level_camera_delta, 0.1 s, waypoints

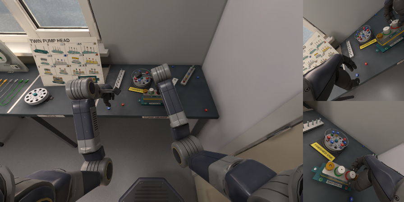R 44 526 493, 1 100 0, 16 0 99, 30, tips 14 24 124, 24 69 125, 6 69 125, -10 41 64, -22 39 58. L -209 503 390, 0 100 -1, -1 -1 -100, 29, tips 15 -25 124, 24 -69 125, 6 -69 126, -10 -40 66, -22 -39 60. Base. Head 0 52. Camera 636, 0 79 61, 100 0 0

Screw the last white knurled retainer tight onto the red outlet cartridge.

R501499500500445500501t501500500i500500499m500500500r500499502l500500500 L501500500t500500500i500501500m500501500r500500500l500500500 B500500499 E503500
